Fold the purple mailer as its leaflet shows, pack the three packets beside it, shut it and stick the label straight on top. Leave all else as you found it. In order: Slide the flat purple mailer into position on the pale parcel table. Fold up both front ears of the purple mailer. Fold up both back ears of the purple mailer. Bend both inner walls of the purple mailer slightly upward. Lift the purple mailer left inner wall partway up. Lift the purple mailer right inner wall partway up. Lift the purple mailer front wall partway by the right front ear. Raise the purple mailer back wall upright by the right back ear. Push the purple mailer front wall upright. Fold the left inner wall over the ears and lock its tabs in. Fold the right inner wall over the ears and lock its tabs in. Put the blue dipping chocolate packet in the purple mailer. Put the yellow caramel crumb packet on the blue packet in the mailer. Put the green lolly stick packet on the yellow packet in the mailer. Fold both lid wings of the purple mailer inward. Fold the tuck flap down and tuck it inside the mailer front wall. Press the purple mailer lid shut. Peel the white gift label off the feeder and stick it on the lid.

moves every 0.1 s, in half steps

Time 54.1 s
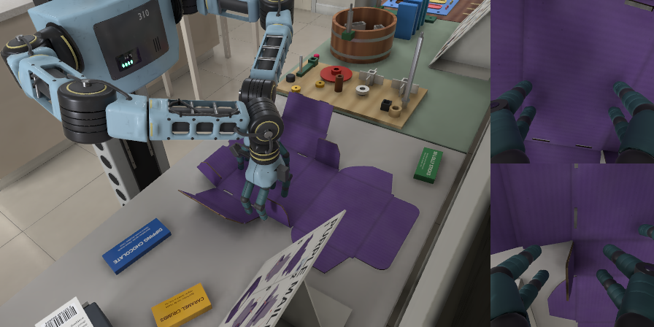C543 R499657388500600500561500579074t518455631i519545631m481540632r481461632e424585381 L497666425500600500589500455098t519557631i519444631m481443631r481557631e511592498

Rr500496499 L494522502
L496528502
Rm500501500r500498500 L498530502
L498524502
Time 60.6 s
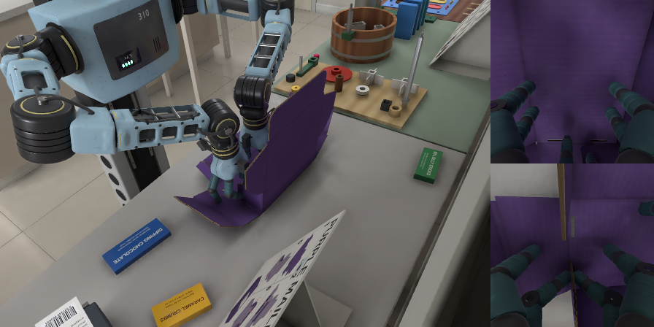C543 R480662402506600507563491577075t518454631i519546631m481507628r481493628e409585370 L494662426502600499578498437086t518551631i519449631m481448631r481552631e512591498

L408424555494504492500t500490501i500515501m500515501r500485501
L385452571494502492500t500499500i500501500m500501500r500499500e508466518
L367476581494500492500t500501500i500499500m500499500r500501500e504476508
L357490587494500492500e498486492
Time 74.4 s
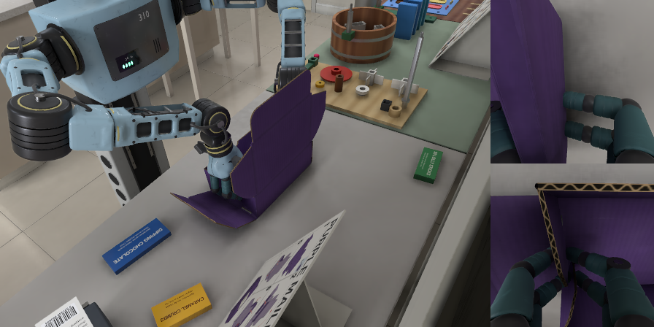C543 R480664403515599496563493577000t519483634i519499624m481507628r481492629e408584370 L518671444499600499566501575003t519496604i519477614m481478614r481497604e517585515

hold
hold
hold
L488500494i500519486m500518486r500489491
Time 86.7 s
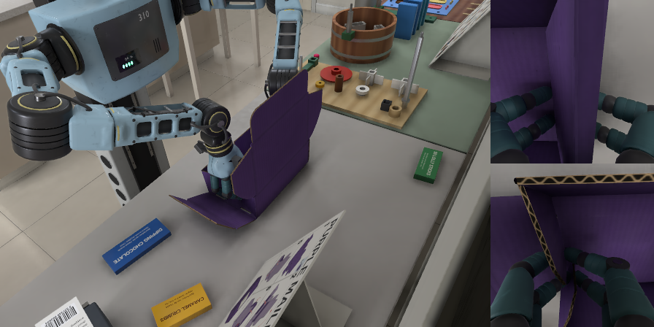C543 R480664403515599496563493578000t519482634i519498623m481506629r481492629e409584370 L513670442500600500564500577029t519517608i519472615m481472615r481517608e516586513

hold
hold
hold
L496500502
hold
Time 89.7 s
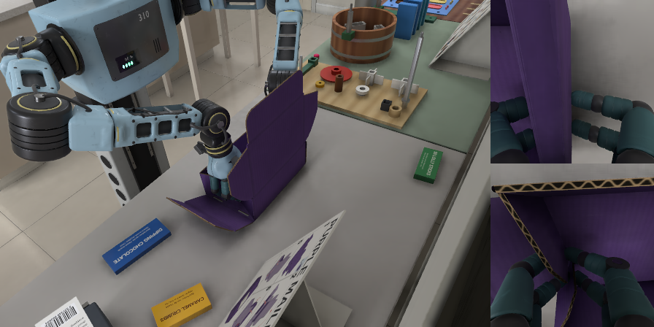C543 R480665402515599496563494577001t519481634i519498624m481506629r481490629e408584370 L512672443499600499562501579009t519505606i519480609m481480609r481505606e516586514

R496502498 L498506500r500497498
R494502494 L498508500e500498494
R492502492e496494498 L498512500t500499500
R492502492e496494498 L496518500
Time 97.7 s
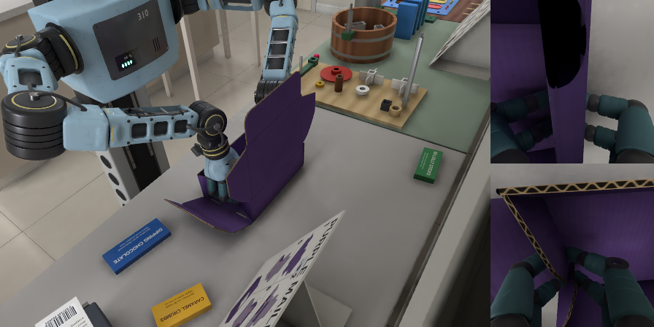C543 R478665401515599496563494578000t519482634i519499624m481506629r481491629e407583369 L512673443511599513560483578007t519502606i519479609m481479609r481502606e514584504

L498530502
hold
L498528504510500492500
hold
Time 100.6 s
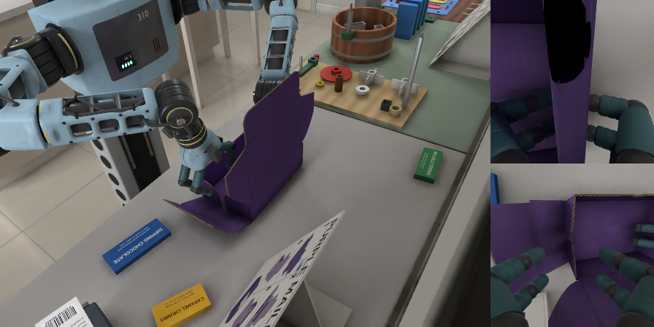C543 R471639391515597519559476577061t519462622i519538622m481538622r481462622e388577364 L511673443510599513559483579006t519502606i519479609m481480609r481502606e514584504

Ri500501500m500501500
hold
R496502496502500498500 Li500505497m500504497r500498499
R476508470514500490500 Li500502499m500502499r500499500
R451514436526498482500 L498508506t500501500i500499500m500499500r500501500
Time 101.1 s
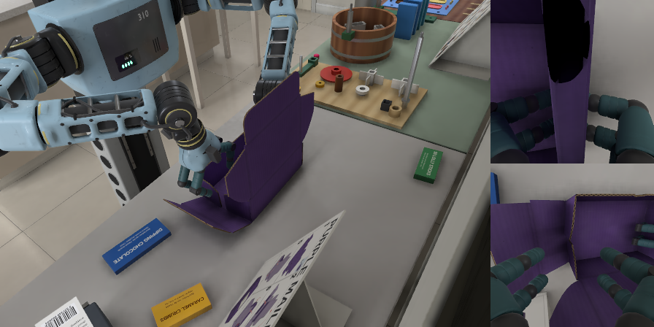C543 R470640390516597521558474577062t519461622i519539622m481539622r481461622e387578363 L511673444510599513559483579007t519502606i519479609m481479609r481502607e514584504

R429522405536498476500 L496508504506498496500t500503500i500497500m500497500r500503500
R417526389538498472500 Li500498500m500498500
R417526387540498470500 L496508504504498498500
R423524399538500472500
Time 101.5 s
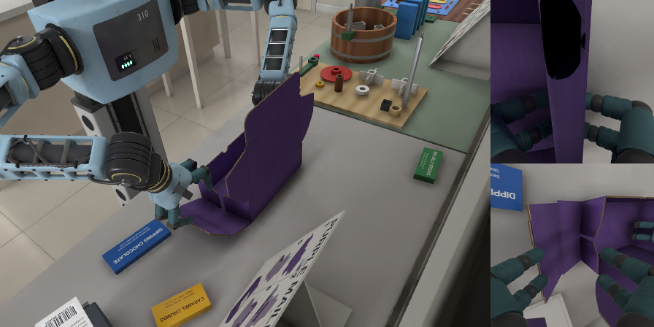C543 R460643377527589537553454571062t519461622i519539622m481539622r481461622e368585363 L510672444511598515559482579012t519505606i519477608m481477608r481504607e514584503

R445516428526500478500
hold
hold
Lm500499501
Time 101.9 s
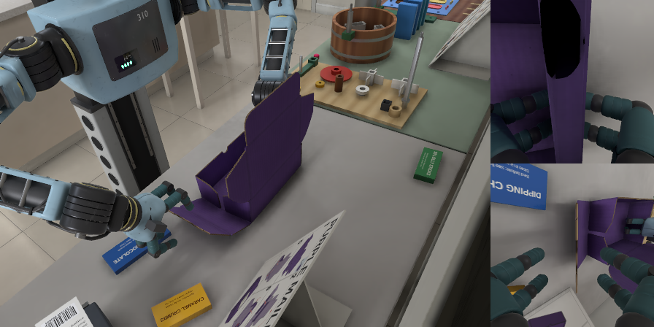C543 R452645366537579549547438564062t519461622i519539622m481539622r481461622e361588364 L510672444511598515559482579012t519505606i519477608m481477608r481505607e514584504

hold
Li500499501
hold
hold
R502498504
hold
hold
Lm500499501
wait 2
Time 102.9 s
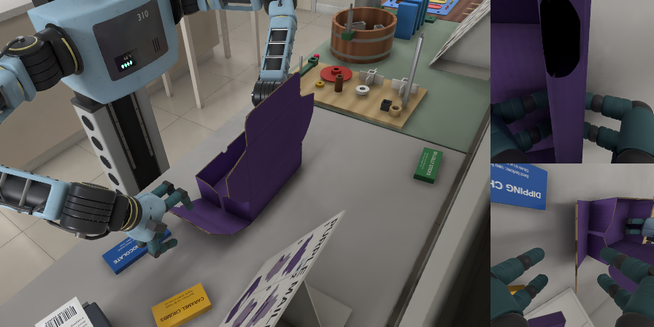C543 R452645366537579549547438564062t519461622i519539622m481539622r481461622e361588364 L510672444511598515559482579012t519505606i519476608m481477608r481505607e514584503

R484534484510500494500e500506500
R470568470516500490500 Li500499502
R476596478516500488500
R496598502512500490500 Lm500499501
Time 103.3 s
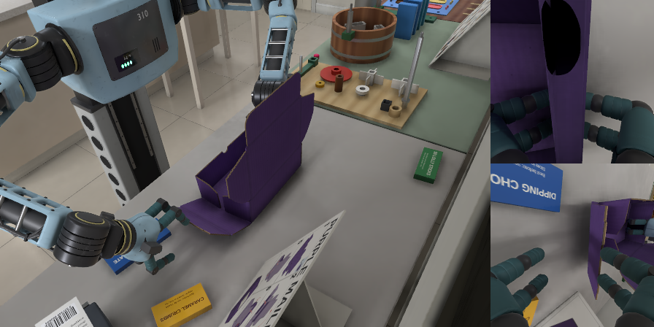C543 R449655363540573555543432559062t519461622i519539622m481539622r481461622e361590364 L510672444511598515559481579012t519505606i519477608m481477609r481505607e514584503

R524568536514500490500
R542530562516500488500
R555500578518500486500
R559486586516500488500e522510498
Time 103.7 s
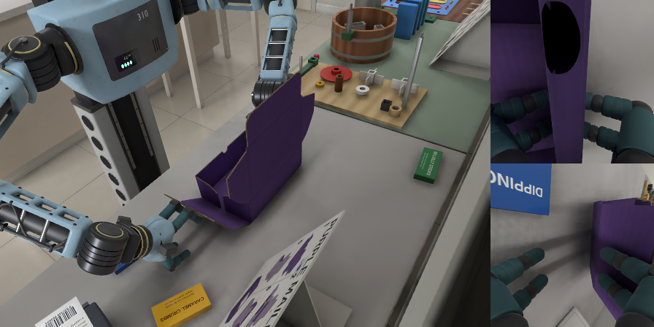C543 R455660372545565561538424553062t519461622i519539622m481539622r481461622e365594364 L510672444511598515559482579012t519505606i519477609m481477609r481505607e514584503

R561482586512500492500e530504496
R559482582e530498496
R557478578
R553478572
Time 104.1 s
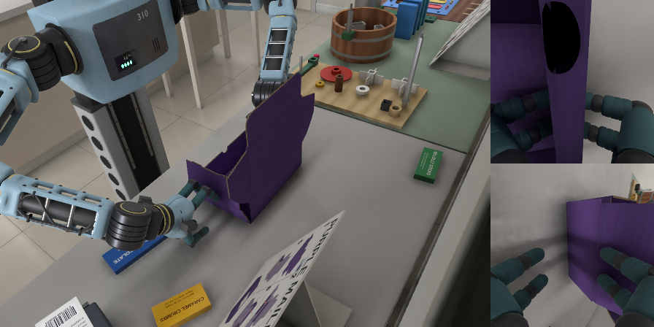C543 R465657384546562564537421550062t519461622i519539622m481539622r481461622e369595363 L510672444511598515559482579012t519505606i519477609m481477609r481505607e514584503

R549474568
R544474562500502498500
R540478558
R536486552 Li500498502
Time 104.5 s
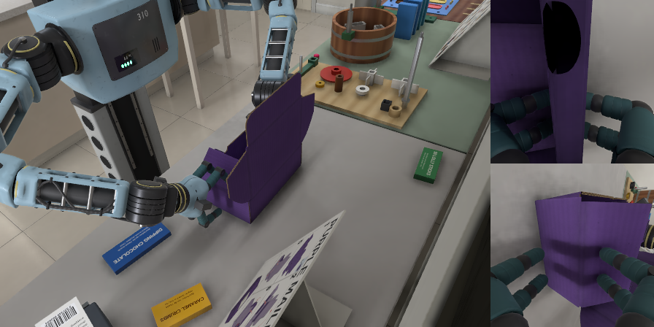C543 R471654393547561564536421549061t519461622i519538622m481539622r481461622e373594363 L510672444511598515559482579012t519505606i519477609m481477609r481505607e514584503

R530498546484500512500e542474496 Lm500498502
R524512536466500526500
R518528526454500534500i500501501
R512540518454500532500
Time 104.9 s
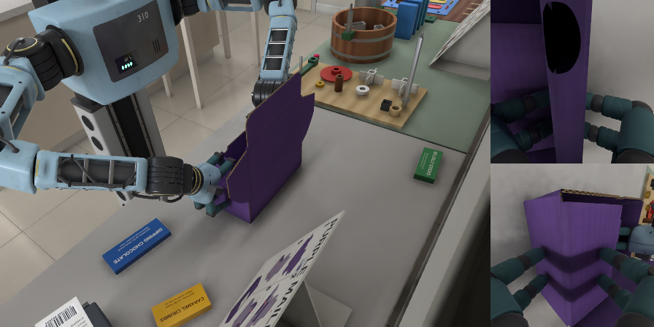C543 R475655399540573556543431558061t519461622i519538622m481538622r481461622e381590362 L510672444511598515559482579012t519505606i519477609m481477609r481505607e514584504

R508534510466500522500
R504522504
hold
Ri500501500m500501501
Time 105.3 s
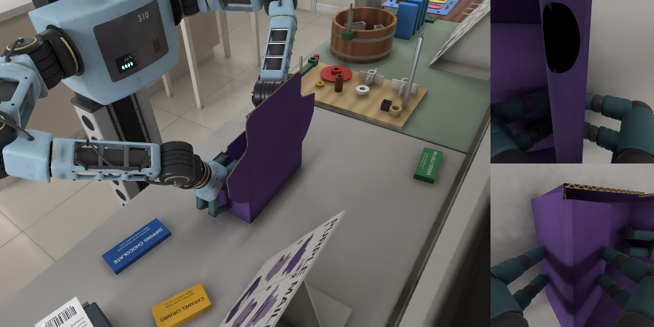C543 R476660399533583545549445567062t519461622i519539622m481539622r481461622e387586363 L510672444511598515559482579012t519505606i519477609m481477609r481505607e514584504

hold
Rm500501501
R500506502494500504500t500507494m500501500r500507494
R502512502486500512500i500499500m500500499
R502520502476500518500t500506494r500506494 Li500497502
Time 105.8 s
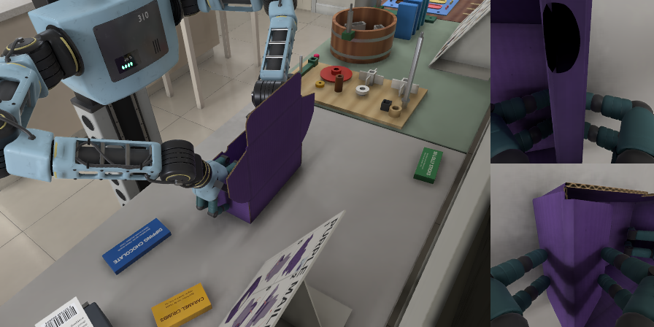C543 R476660399531585543550447569057t519467618i519540622m481539622r481466618e388585363 L510672444511598515559482579012t519505606i519477609m481477609r481505607e514584504

R504524502472500522500t500505494r500505494
R502524502470500522500t500501498r500505495
R502522500470500520500t500498501r500504496
R500520500472500520500t500503499i500493499m500493499r500504499
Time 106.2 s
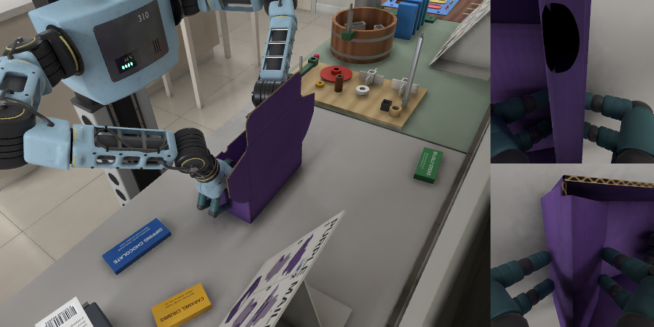C543 R476664399521593529555464575053t519470614i519539622m481539621r481472612e396582365 L510672444511598515559482579012t519505606i519477609m481477609r481505607e514584504

R500516498474500518500t500505498i500492499m500492499r500504500
R498514498476500516500t500505497m500493498e548478520
R496514496478498516500t500503498i500495498m500495498r500503499
R496512496480500514500t500503498i500495497m500495497r500504498
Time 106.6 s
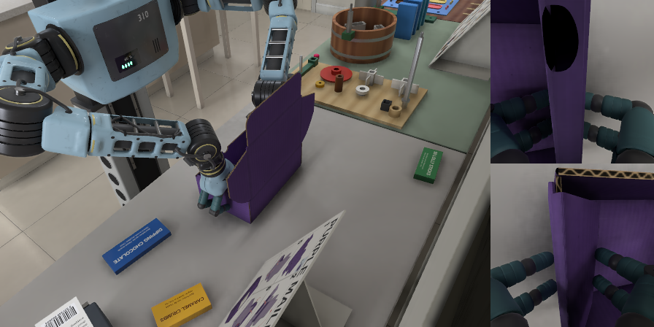C543 R475666398512598517558479579041t519474612i519532620m481532619r481476611e403578368 L510672444511598515559482579012t519505606i519477609m481477609r481505607e514584503

R496512494484500512500t500503498i500494496m500494497r500504498
R496512494486500510500t500504497i500492494m500491494r500505497
R494512494488500508500t500505496i500489490m500489491r500506496
R494512494488500508500i500490491m500490491r500506496
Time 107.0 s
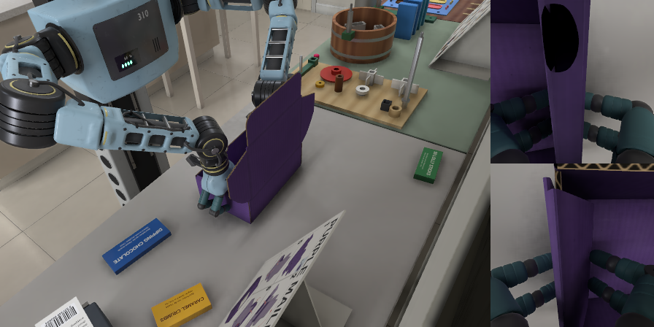C543 R474668397506599509559489580031t519478609i519526616m481526615r481480608e408577370 L510672444511598515559482579012t519505606i519476609m481477609r481505607e514584503

R494510494490500506500t500504498i500492493m500492493r500505497
R496508494492500506500t500508498i500492493m500492493r500508498
R494508494494500506500i500493493r500508498
R496508494494500506500i500493494m500492494 Lm500498501
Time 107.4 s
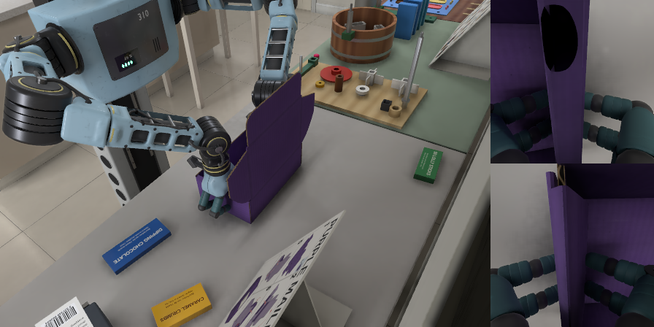C543 R474670396502600503559496581018t519486606i519519609m481520609r481487604e410577371 L510672444511598515559482579012t519505606i519476609m481477609r481505607e514584503

R496506498494500504500i500493494m500492494r500505499
R498506498t500502499i500493495m500492494
R498504500496498502500i500493495m500492494
Rt500502498r500503500
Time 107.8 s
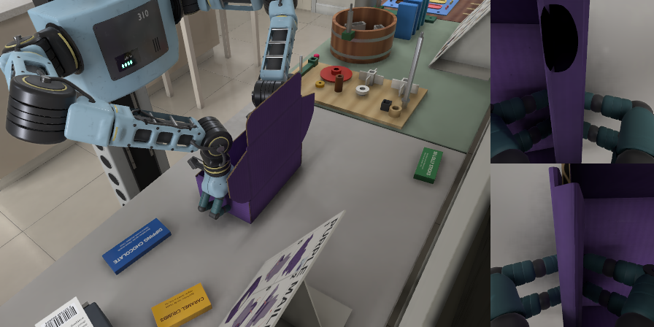C543 R473671395501600500559499581013t519488606i519517607m481517607r481490602e411577372 L510672444511598515559482579013t519505606i519476609m481476609r481505607e514584503

Rt500502498i500494496r500503501
Rt500503498i500494496m500493495r500504501
R500500502
Rt500503497i500493495m500493494r500504500
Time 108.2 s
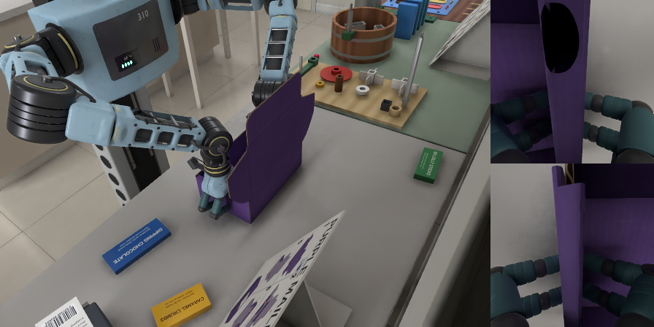C543 R473671395500600500559500581010t519489605i519515607m481515607r481490602e411577372 L510672444511598515559482579012t519505606i519476609m481477609r481505607e514584503

Rm500493494r500504500
Ri500493495m500492494r500504500
Rt500503497r500505500 Lm500499502
Rt500503496m500493494
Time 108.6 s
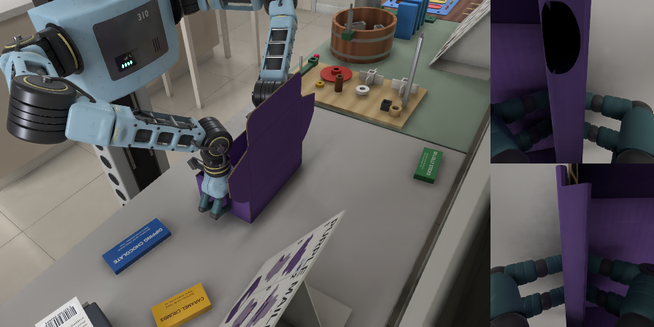C543 R473671395500600500559500581007t519490605i519513606m481513606r481492601e411577372 L510672444511598515559482579012t519505606i519477609m481477609r481505607e514584504

Rt500503496i500494495
Rt500503496m500493494r500505500
R500498504498500502500m500494494r500504500
R500498504494500506500t500501498i500498498m500497497r500501502
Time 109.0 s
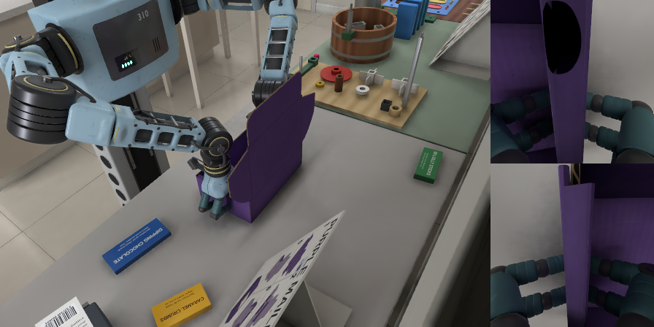C543 R473671395500600499559501581005t519491605i519513606m481513606r481492601e411577372 L510672444511598514559482579012t519505606i519477609m481477609r481505607e514584504

R500500504488500510500t500499498i500500499m500499498r500499503 Lm500498502
R500500504488500510500t500498499i500502500m500501499r500498504
R500504502488500508500i500502500m500501500r500498504
R500510502t500498501i500501499m500501499r500499503
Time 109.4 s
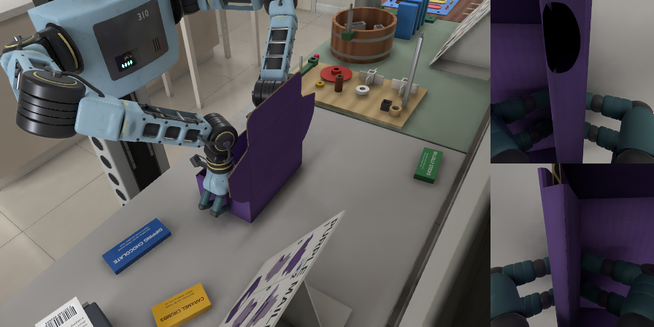C543 R473671395495600493559508580011t519488606i519515607m481515606r481490603e414576374 L510672444511598514559482579012t519505606i519477609m481477609r481505607e514584504

R500518502t500504500i500496498m500496498r500504501
R500524502t500504500m500496499r500504501
R500526502i500498500m500497500
R500530504500498502500m500499501r500502502e508530502
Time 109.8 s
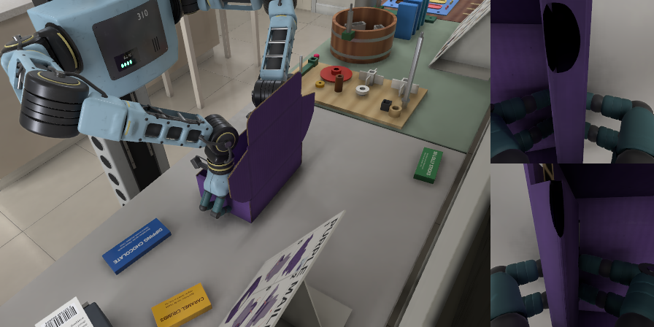C543 R473672395495600492559509580006t519491606i519512605m481512605r481491603e415577375 L510672444511598514559482579012t519505606i519477609m481477609r481505607e514584504

R500532504t500501501e504530500
Re504530500
Rt500500501m500500501r500501503 Li500497502m500497501
hold
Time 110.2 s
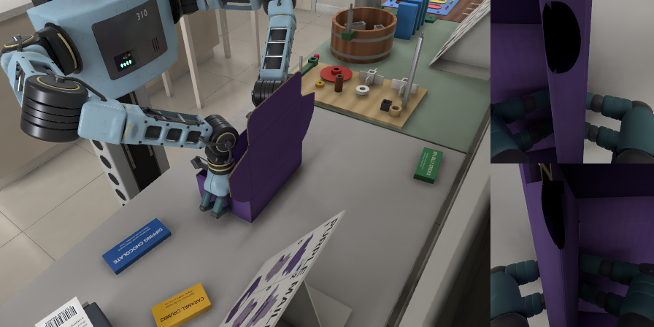C543 R473672395495600492559509580006t519491605i519512605m481512604r481491602e415579374 L510672444511598514559482579012t519505606i519477609m481477609r481505607e514584504

hold
Ri500501501
hold
hold
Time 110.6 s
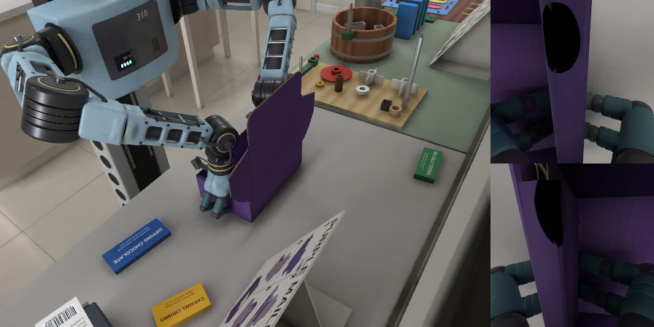C543 R473673395495600492559510580007t519490606i519513605m481512604r481491602e415580374 L510672444511598514559482579012t519505606i519477609m481477609r481505607e514584504

hold
R498514502
R498502502502500502500
R498496502506500500500 Li500496502
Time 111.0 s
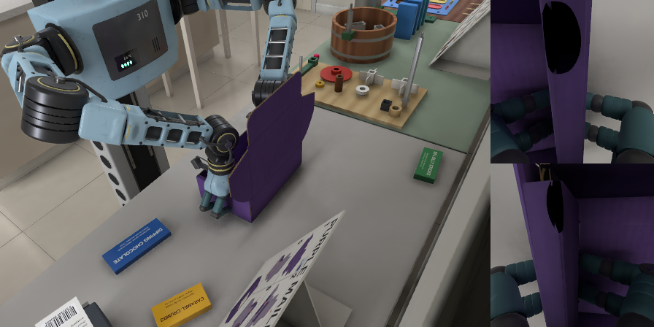C543 R473673395495600492559510581007t519490606i519513606m481513605r481491603e415580374 L510672444511598514559482579012t519505606i519477609m481477609r481505607e514584504

R498492502508500496500
R498492502510500494500
R500496502510500492500r500502501
R500504502508500494500t500503499i500497499m500497499r500504500
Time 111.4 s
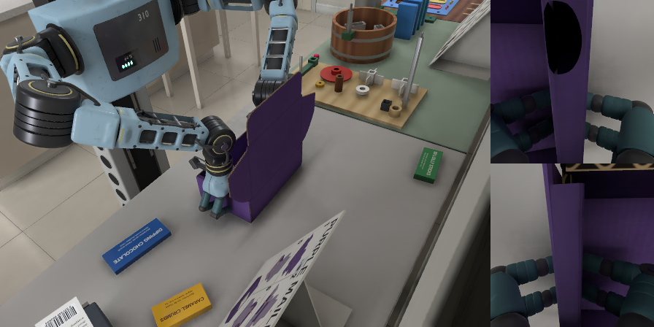C543 R473672395498600497559503581008t519490607i519514606m481514606r481491605e412580372 L510672444511598514559482579012t519505606i519476608m481476608r481505607e514584504

R500512502r500504499 Lm500498502
R500518502m500496498
R500522504500498502500
R500526502498500504500i500499500
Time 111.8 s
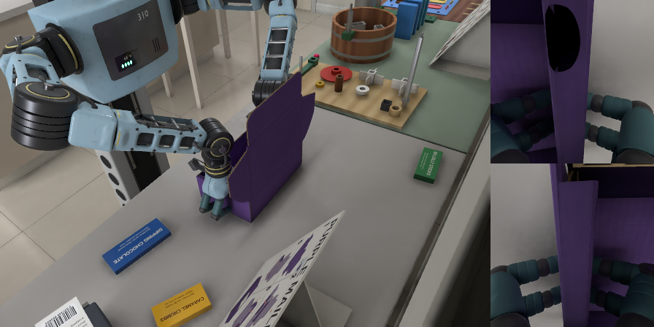C543 R473672395499600498559502581005t519492606i519513605m481513605r481492604e411580371 L510672444511598514559482579013t519505606i519476609m481476609r481505607e514584504

R500528502496500504500i500499500m500498500r500502501
R500530502494500504500
R500532504
R500532504496500506500
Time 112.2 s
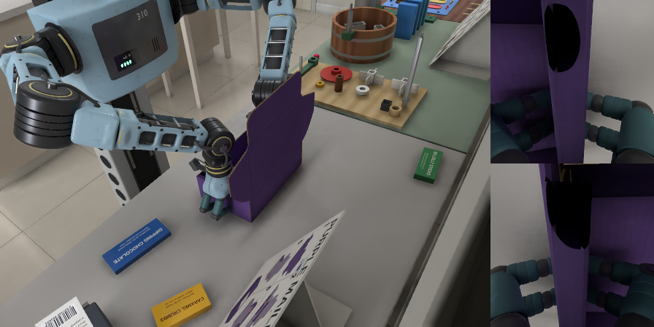C543 R473673395499600496559504581005t519492605i519512604m481513605r481492603e412581372 L510672444511598514559482579013t519505606i519476609m481477609r481505607e514584504

L500510498
R498532502
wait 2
R498532502496500506500t500501501i500500502m500499501r500501503
R498532500494500508500t500500502m500500502
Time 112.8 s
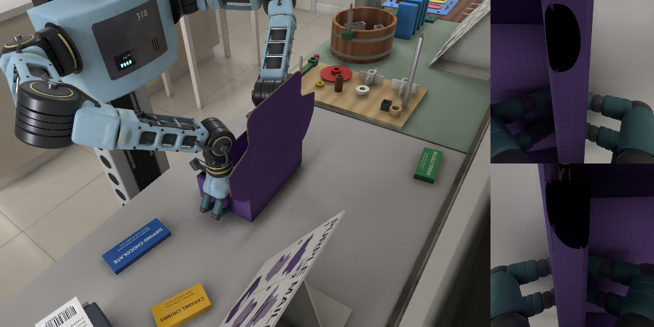C543 R473673395498600496559504581005t519492605i519512604m481513605r481492603e413581372 L510672444511598514559482579013t519505606i519476609m481477609r481505607e514584504

R496532500492500508500i500501503r500500504 Li500497503
R496532498490500510500m500500502
R496532498490500510500
R496530498488500510500t500500501i500501502m500500502
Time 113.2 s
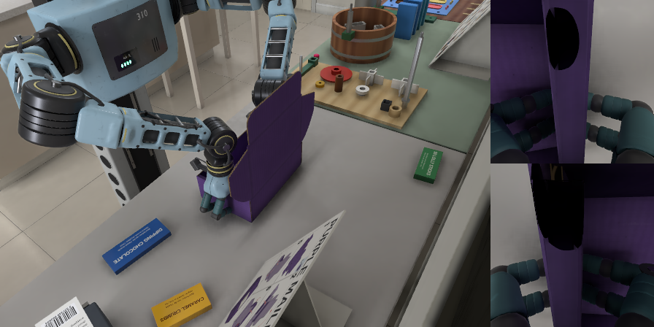C543 R473673395497600494559507581006t519491607i519513605m481513605r481492605e414581373 L510672444511598514559482579012t519505606i519476609m481477609r481505607e514584504

Li500497502
Rm500500502r500500501
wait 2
R496530500492500508500
R496532498490500510500
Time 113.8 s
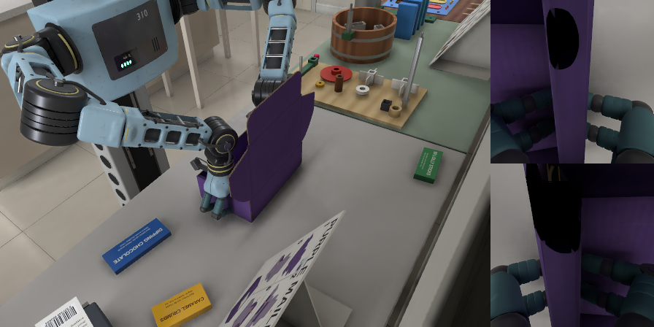C543 R473673395496600492558509581007t519491607i519514606m481514605r481492606e414581373 L510672444511598514559482579012t519505606i519476609m481477609r481505607e514584504

hold
R496532498488500512500 Lm500498501
R496534498488500512500m500500503
R496534500486500512500
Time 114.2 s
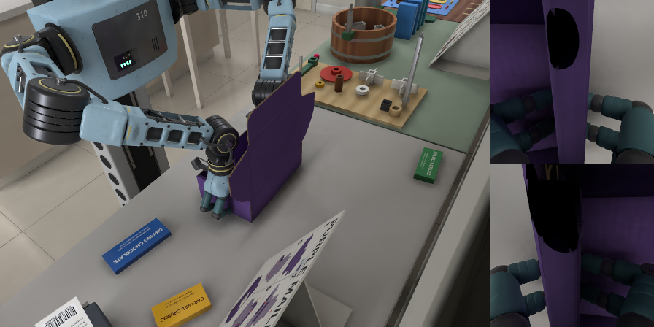C543 R473673395494599491558511581007t519491607i519514606m481514605r481491607e415581374 L510672444511598514559482579012t519505606i519476609m481477609r481505607e514584504

hold
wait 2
Li500497502
R498534500490502510500t500499500
R498534502492502508500t500497501i500500502m500500503r500498501
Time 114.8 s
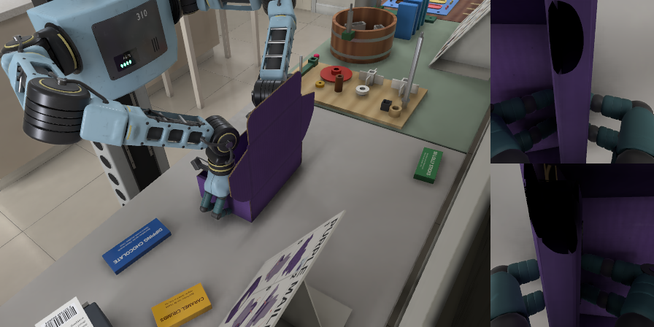C543 R473673395494599490558511581008t519491607i519515606m481514605r481491607e415581374 L510672444511598514559482579012t519505606i519477608m481477609r481505607e514584504

R498532502494502508500t500495502i500500503m500501504r500495502e526508518
R500532504496500506500t500495501r500494502e520508514
R500530504496500506500
R500530504498500504500t500498500i500500502m500500503r500497501
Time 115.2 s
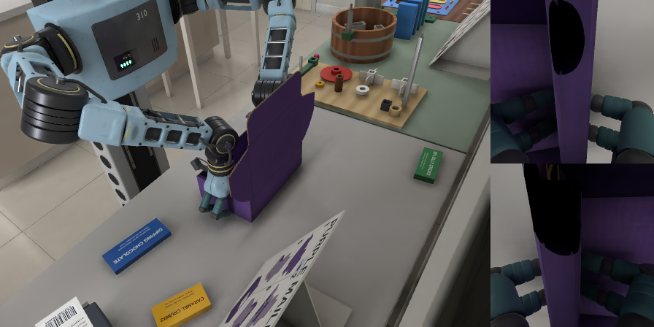C543 R473673395495600492558509581013t519486609i519515608m481515608r481486609e415580374 L510672444511598514559482579012t519505606i519477608m481477609r481505607e514584504

R500528504i500501502 Li500497503
Rm500500502 Lm500497502
Ri500501502
R500528502494500506500m500501502
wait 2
R500516504498500504500t500497500i500506502m500505502r500496500
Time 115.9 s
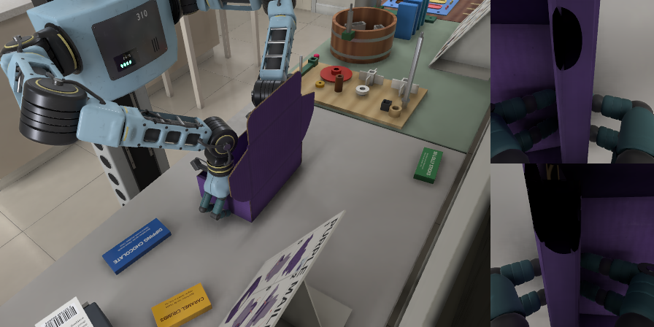C543 R473673395496600494558507581014t519485609i519514609m481514609r481485609e414580374 L510672444511598514559482579012t519505606i519477609m481477609r481505607e514584504

R502506506502500502500t500494500i500509502m500509502r500494500 Li500496503
R502498506504500498500i500510502m500510502
R504494506506500496500i500509501m500509501
R502492506506500496500m500507501 Li500495502
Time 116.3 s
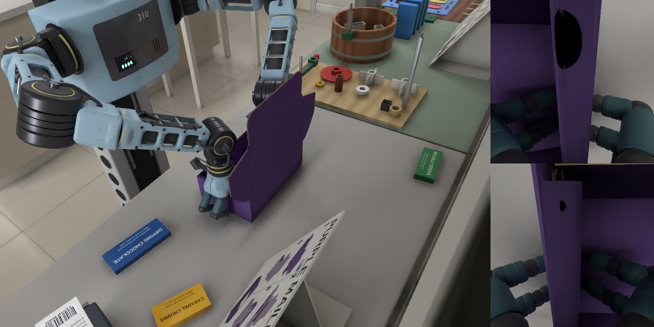C543 R473673396498600498558503581029t519479609i519524610m481523610r481479609e413580373 L510672444511598514559482579012t519505606i519477609m481477609r481505607e514584504

R502492504506500496500i500501500m500502500
R500494502504500496500i500497499m500498499
Ri500496499m500496499
hold
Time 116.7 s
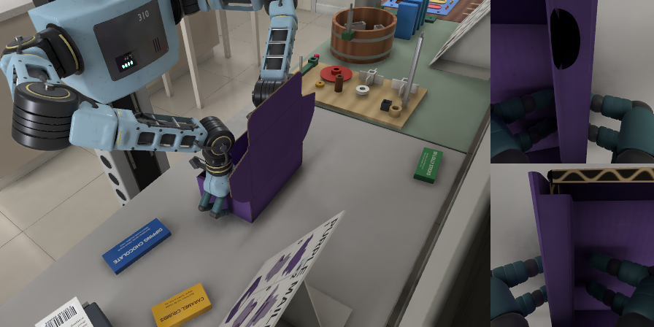C543 R474672396500600500558500581028t519479609i519523610m481523610r481479609e411580372 L510672444511598515559482579012t519505606i519476609m481476609r481505607e514584504

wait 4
R498502500
R498504498
hold
R498502500
